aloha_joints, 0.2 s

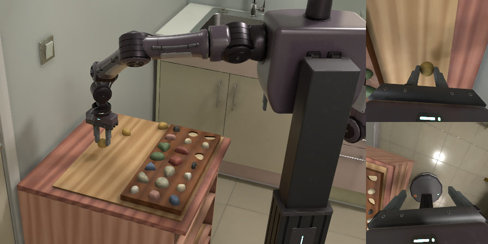R joints -1 1 -31 115 0 -113 31, 373 -44 983, 0 0 -100, 0 -100 0, 110. L joints 33 85 -72 68 -52 10 46, 307 640 877, 0 0 -100, 49 87 0, 35. Torso joints 867. Base. Camera -1308 551 1915, 85 -11 -51, -10 -99 5
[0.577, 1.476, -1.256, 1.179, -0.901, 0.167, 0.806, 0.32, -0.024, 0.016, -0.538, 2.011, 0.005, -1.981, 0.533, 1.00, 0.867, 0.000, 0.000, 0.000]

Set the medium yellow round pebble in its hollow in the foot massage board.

[0.591, 1.501, -1.230, 1.362, -0.930, 0.070, 0.839, 0.28, -0.023, 0.015, -0.537, 2.009, 0.005, -1.981, 0.533, 1.00, 0.867, 0.000, 0.000, 0.000]
